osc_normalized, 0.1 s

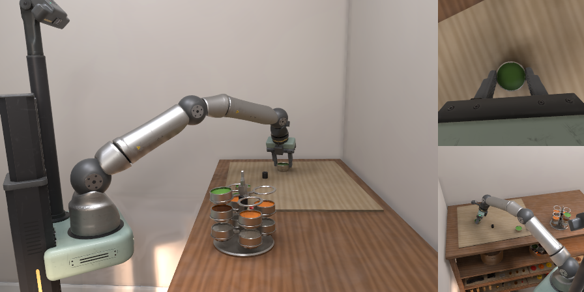R 807 76 40, 32 27 -91, 64 -77 0, 52. Base. Camera -73 -1094 406, 44 88 -19, 89 -45 -3

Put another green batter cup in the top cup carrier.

[0.000, 0.000, 0.020, 0.000, 0.000, 0.000, 0.22, 0.000, 0.000, 0.000]
